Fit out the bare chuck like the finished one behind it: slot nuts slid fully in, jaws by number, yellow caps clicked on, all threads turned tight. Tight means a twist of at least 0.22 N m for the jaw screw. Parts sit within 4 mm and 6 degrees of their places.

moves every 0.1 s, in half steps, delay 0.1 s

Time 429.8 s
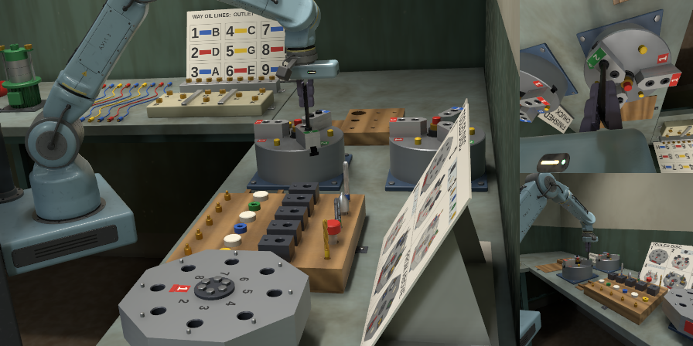C520 R513613648500600499408501539007e435535651

R502502501502570501500
R503502499500568500500
R503502499500568500500
R503502499500570500500
R504502497500568500500
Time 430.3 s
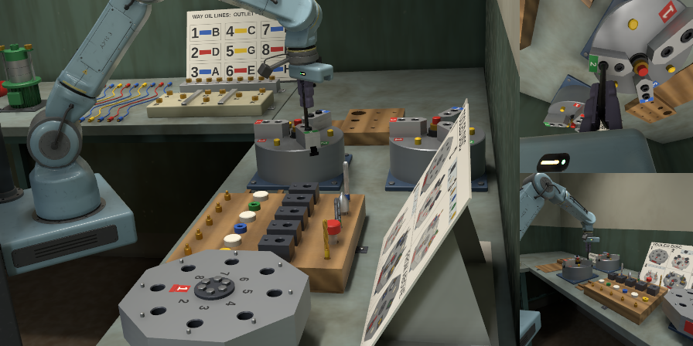C520 R513613648500600500445500584007e436536655

R505502498500570500500
R506502496500570500500
R504502497500570500500
R504502497500568500500
R504502497500568500500
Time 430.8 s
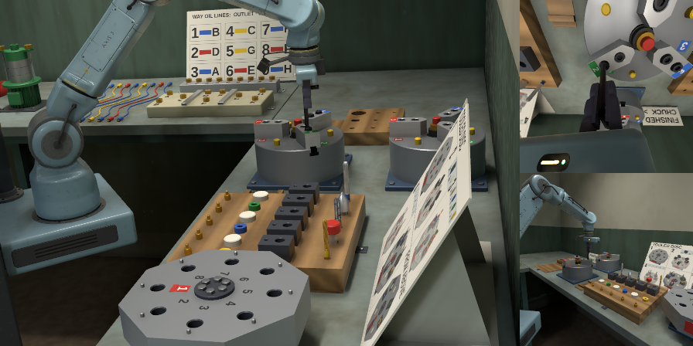C520 R514612647500600500508500600007e437538660

R504502497500568500500e505512525
R502502496500570500500
R501502498500570500500
R501502498502568501500
R501502498502568501500
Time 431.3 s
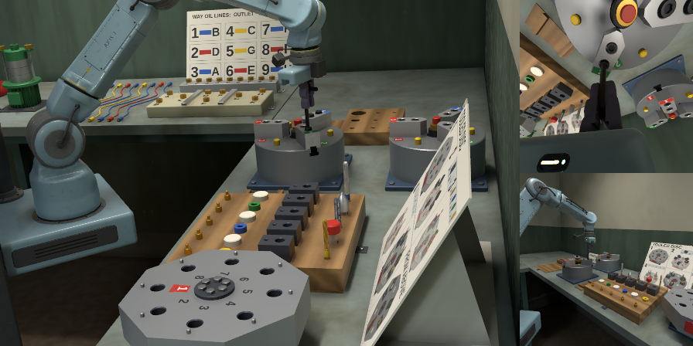C520 R515612646500600500567500574007e438540666

R501504498500562500500
R500506500500538500500
R497508501500514500500
hold
hold
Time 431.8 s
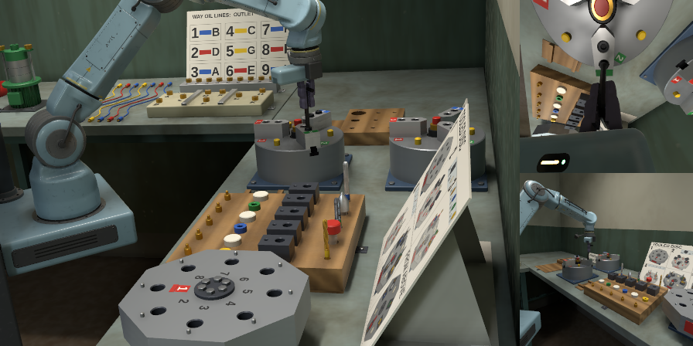C520 R515612646500600500590500544007e439542670

hold
R499502502
R499496502502496501500
R500494500502478501500
R500494500500456500500
R501498503500430500500
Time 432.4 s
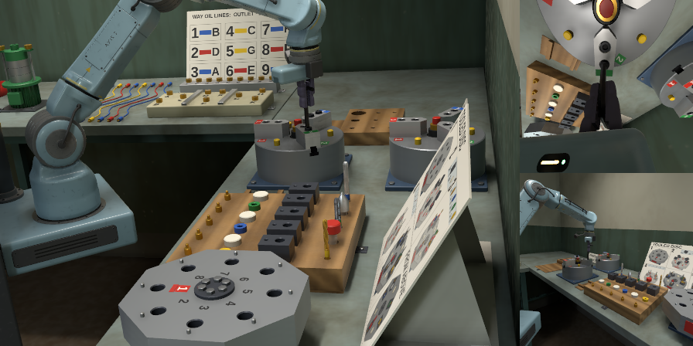C520 R515612646500600500584500554007e438541669

R500498504500410500500
R500498504498400499500e496488478
R497498505498396499500
R497500505500396500500
R496500503500392500500
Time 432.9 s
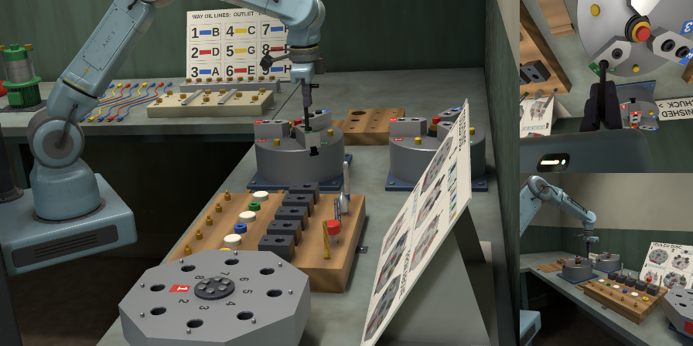C520 R515612648499600499511501599007e437538662

R495500502500394500500
R495500502500394500500
R496498500500394500500
R496500500500394500500
R496500500500392500500
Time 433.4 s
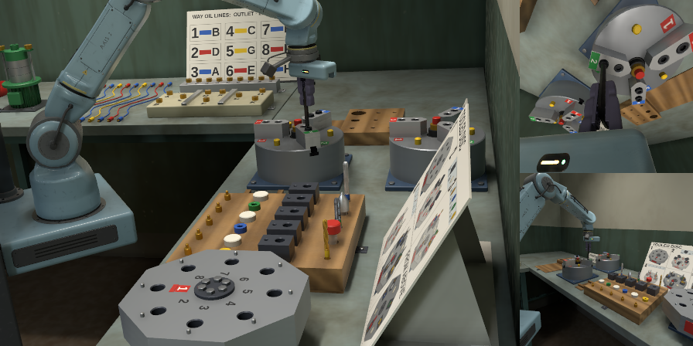C520 R513612648499600499422500563007e436536654

R495500497500394500500
R496498496499398497500
R497498496501402498500
R497500496500422500500
R499502497499446502500e501500494
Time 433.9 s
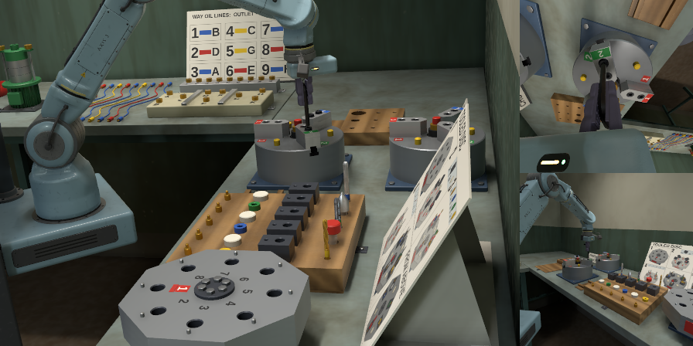C520 R512611647500600500404500472007e434534646

R500500500500470500500
R500500500500492500500
hold
R500500500500500500500
R502500501500504500500
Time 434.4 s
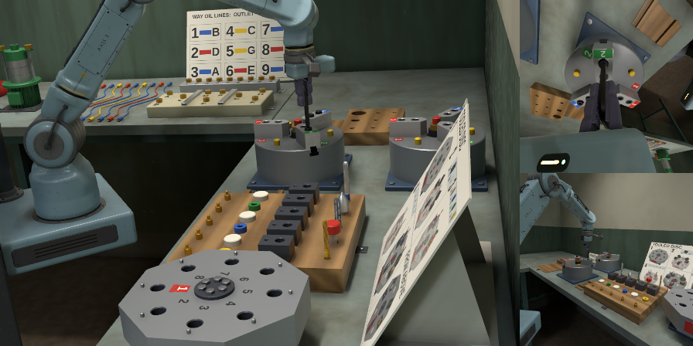C520 R512612647500600499411500454007e434534645

R502504501500528500500
R503508504500556500500
R502506505500568500500
R502500505500568500500
R500500504500568500500
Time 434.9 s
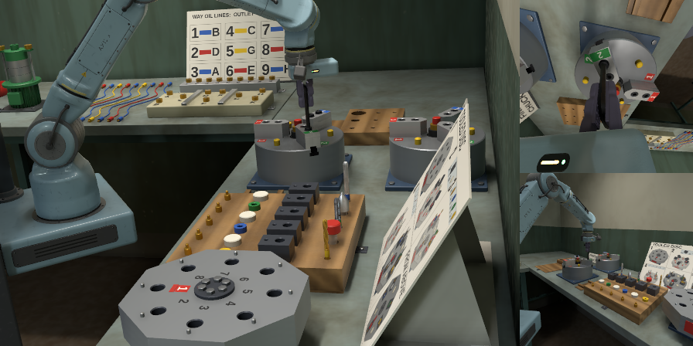C520 R513613648500600499400500494007e435535647

R499500502500568500500
R499500502500568500500
R502500501500568500500
R503500499500568500500
R502502496500566500500
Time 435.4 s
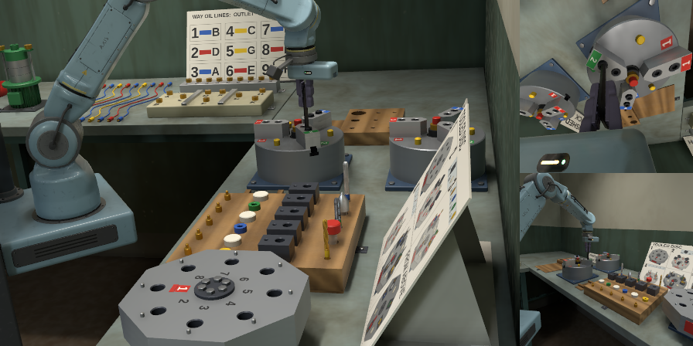C520 R513613648500600499417500556007e435535652

R504502497500568500500
R504502497500568500500
R505502498500566500500
R506502496500568500500e505510525
R506502496500568500500
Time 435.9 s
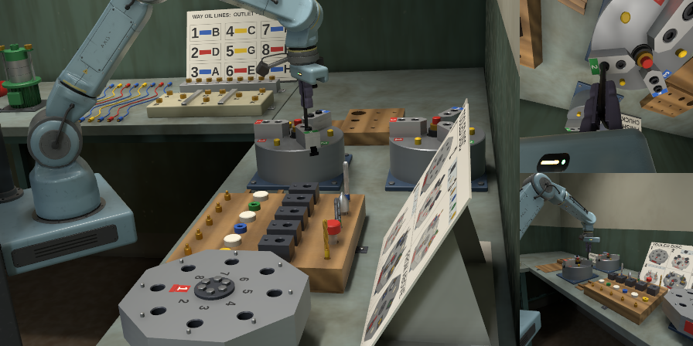C520 R514613647499600500468500595007e436536656

R505502498500568500500
R505502498500570500500
R503502499500568500500
R503502499500566500500
R503502499500566500500
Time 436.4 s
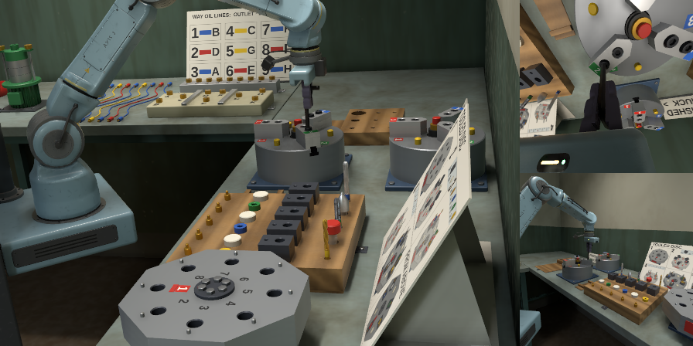C520 R515612647500600500532500595007e438539662

R503502499500568500500
R500502500500568500500
R500502500500568500500
R497502501502564501500
R497504501503540499500
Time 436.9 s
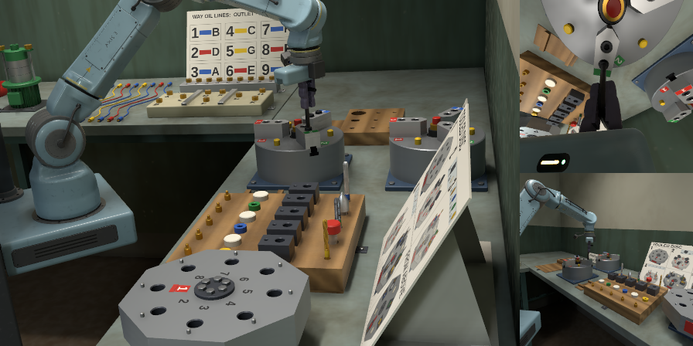C520 R515613646500600499583501556007e439541668

R497506501
R497508501
hold
hold
R499498502
R499490502501496503500
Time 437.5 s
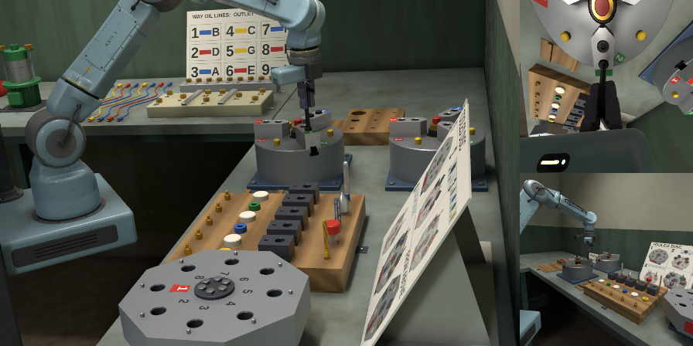C520 R515612646501600500589499546007e438541669

R499480502499478502500
R499472502500454500500
R498474504500428500500e492486480
R499480502500408500500
R500488504500396500500
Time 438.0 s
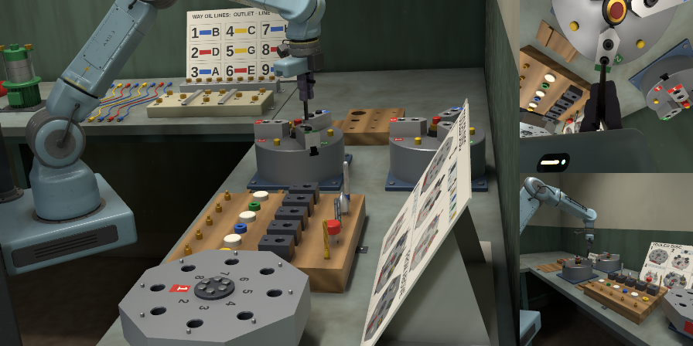C520 R515608647500600500570500572007e437539666

R498496504500394500500
R497500505498394499500
R496500503498394499500
R495498502500392500500
R496498500500392500500
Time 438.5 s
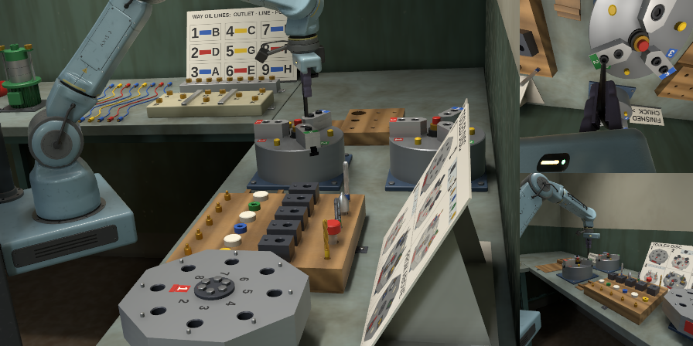C520 R514606648499600499467500594007e435535656

R496500500500390500500
R496500500500390500500
R496500500500394500500
R495500497500394500500
R496500496500396500500
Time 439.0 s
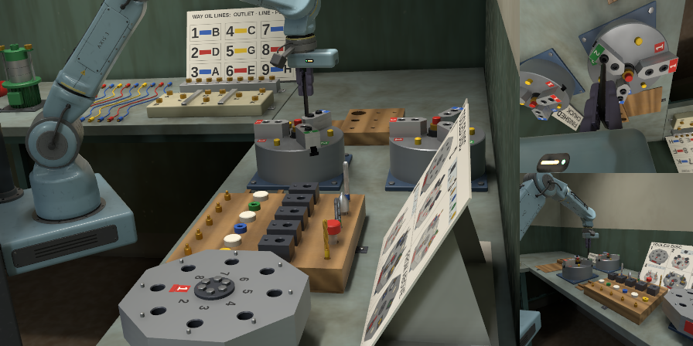C520 R513606648500600499404500529007e434534650

R497500496500400500500e497498483
R499500497500418500500
R499500497500444500500
R499498497500468500500
hold
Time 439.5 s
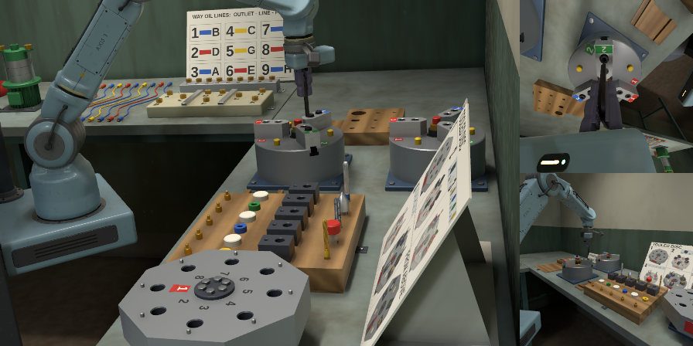C520 R512606647500600499413500451007e433533645

R500500500
hold
hold
R500500500500500500500
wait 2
R500512500500476500500
R501524498500456500500
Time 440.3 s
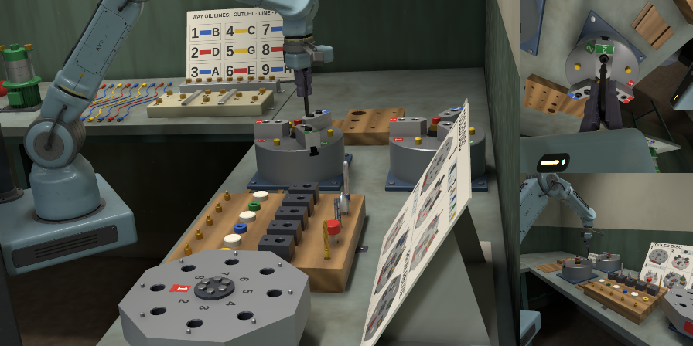C520 R512606647500600499416500446007e433533645

R501528498502466501500
R500522500
R500516500500498500500
R500512500500502500500
R500508500500508500500
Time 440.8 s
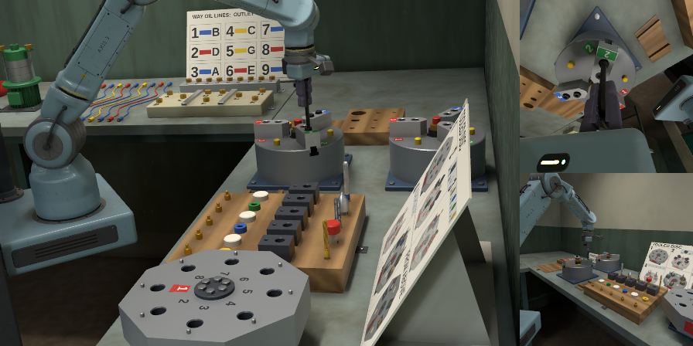C520 R512612647500600500429500429007e435534643

R500504500500514500500
R500502500498520499500
R500500500498522499500
R500502500500506500500
R501502498500490500500
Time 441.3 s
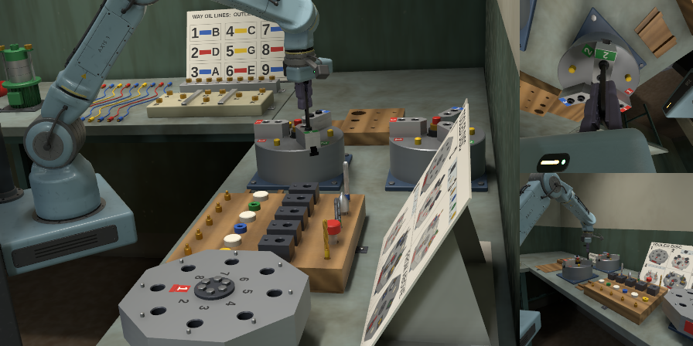C520 R512613647500600500420500440007e435535644

R501502498500490500500
hold
hold
R499500502500522500500
R501500503500548500500
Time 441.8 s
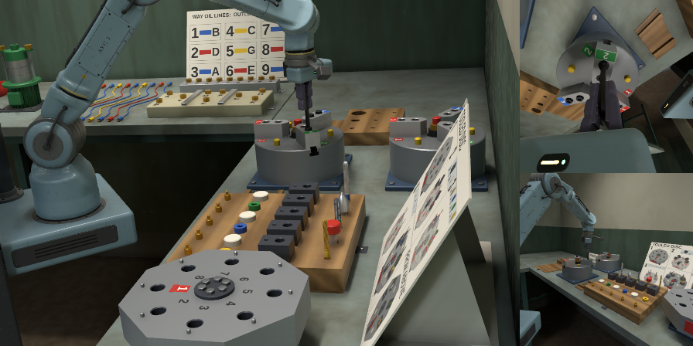C520 R512614647499600500423500436007e435535643

R500500504500574500500
R502500505500594500500
R503502504500604500500
R504502504500610500500
R505502503500612500500
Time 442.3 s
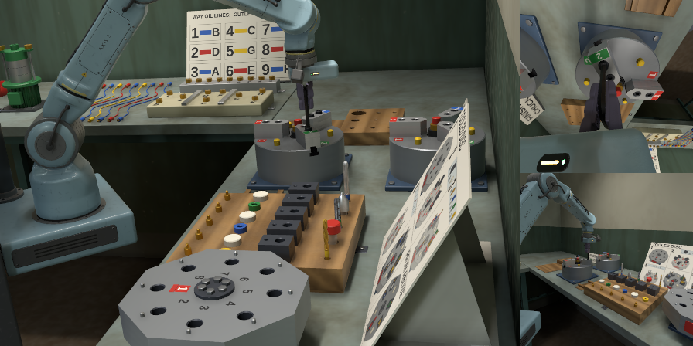C520 R513614648500600501400500503007e435535648

R506502501500610500500
R504500500500610500500e505510538
R505500498500610500500
R505500498500610500500
R504500497502610501500
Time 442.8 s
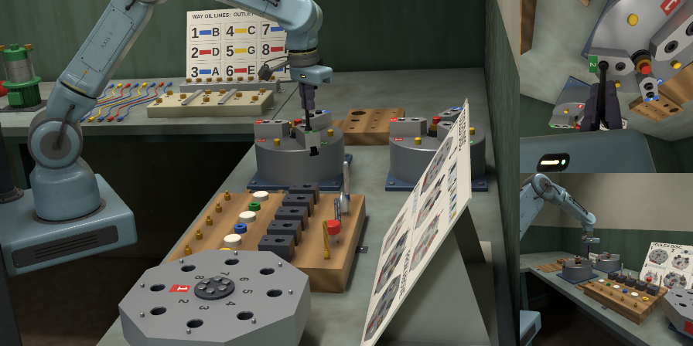C520 R514614648501600500455500589007e436537658

R504502497501612503500
R503502495499612502500
R500502496499612502500
R500500496502610501500e508516538
R498500495502610501500
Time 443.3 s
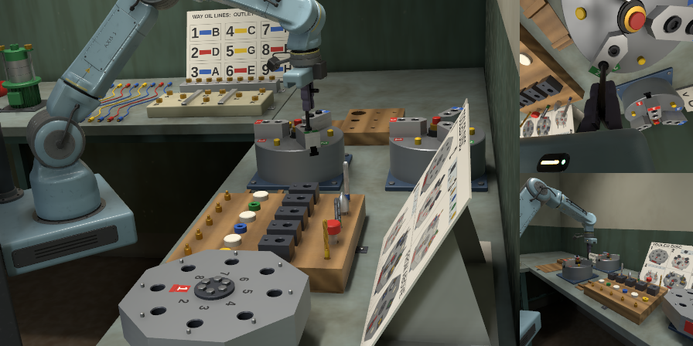C520 R515614647501600499556500583007e438540666

R497502496500610500500
R497502496500612500500
R496502496502612501500
R495502497502610501500e512530539
R494502499502608501500
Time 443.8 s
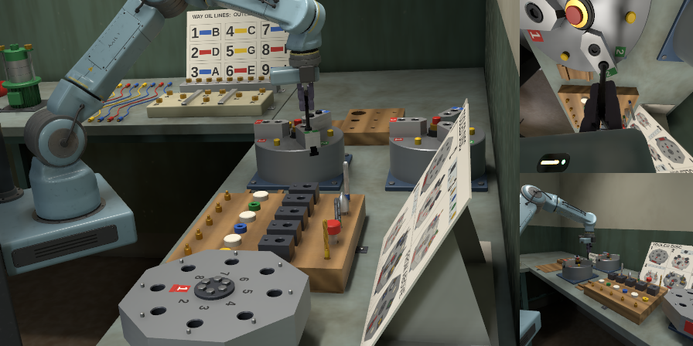C520 R515614645500600499600500491007e440546676

R496500500500610500500
R495500502500612500500
R495502502500610500500
R496502503503610499500e514548538
R496502504501612498500
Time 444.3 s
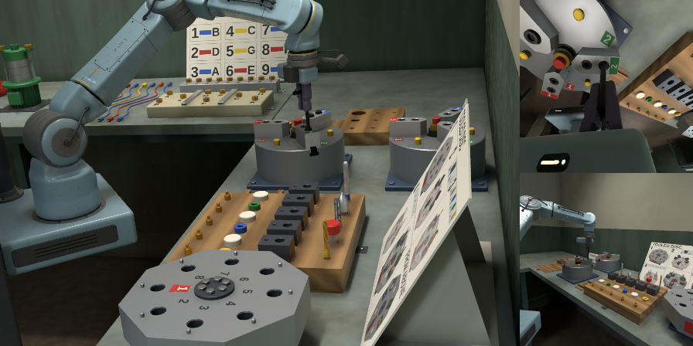C520 R513614645499600499542499409007e443555687

R497502505500610500500
R497502505500612500500
R499502506500610500500
R499502506500610500500
R502502505500604500500
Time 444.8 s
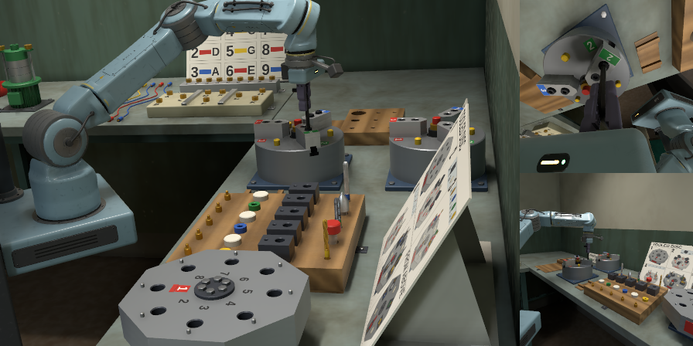C520 R512614646499600500441500419007e448570696

R502502505500580500500e521556513
R501500503500558500500e520556510
R501494503
R500486500500500500500
R498484499500474500500
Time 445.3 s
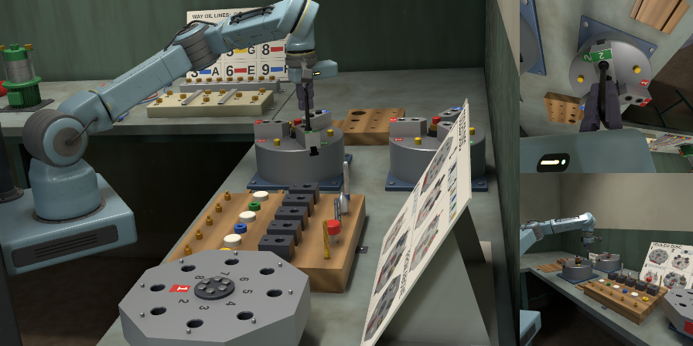C520 R513613648500600500404500472007e452583699

R499490497501452498500
R498496495500426500500
R499498493500404500500
R501498494500392500500
R500500496500392500500
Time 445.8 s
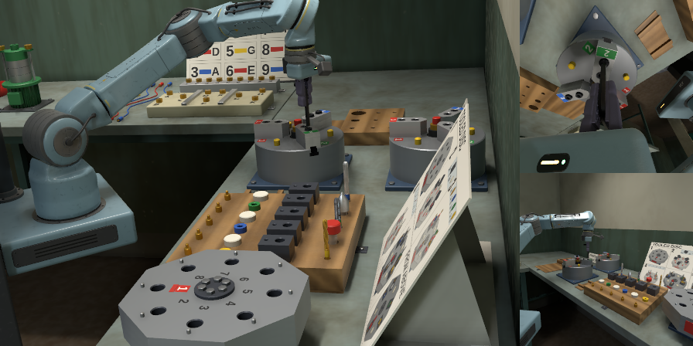C520 R512611647500600500433500426007e449572697

R502500496500388500500
R503498495500388500500
R504498496500390500500
R504498497500390500500
R504498500500390500500
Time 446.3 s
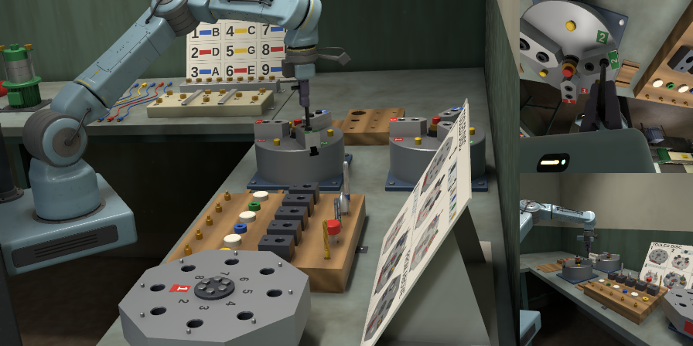C520 R513611645499600500531500405007e444557689

R505498498500390500500
R504498500500390500500
R504498502500388500500
R504500502500390500500
R504500504500388500500e493478465
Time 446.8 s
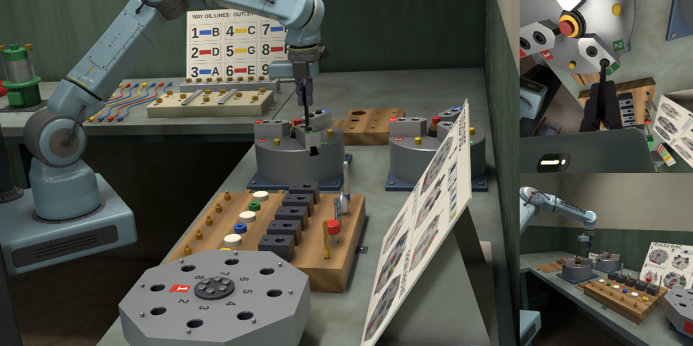C520 R514611646500600499598500480007e440546677

R503498504500392500500
R502498505500390500500
R500500504500388500500
R499500506498390499500
R499500506499390497500
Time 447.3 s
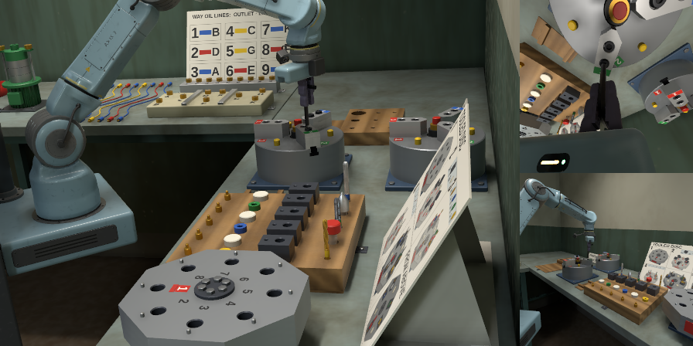C520 R515611647500600499556501583007e437539665

R498498504500390500500
R496500503500388500500
R496500504500388500500e493490474
R494498504500390500500
R495498502498388499500
